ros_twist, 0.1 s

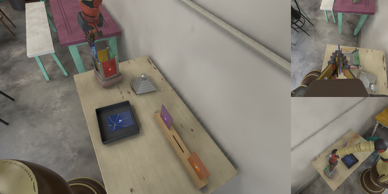R 355 657 294, -20 44 -88, 92 39 -1, 3. Camera 447 -62 724, 18 59 -79, 97 -23 5

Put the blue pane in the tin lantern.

twist: {linear: {x: -0.003, y: 0.016, z: -0.015}, angular: {x: -0.16, y: -0.03, z: 0.00}}
gripper: {position: 0.000}
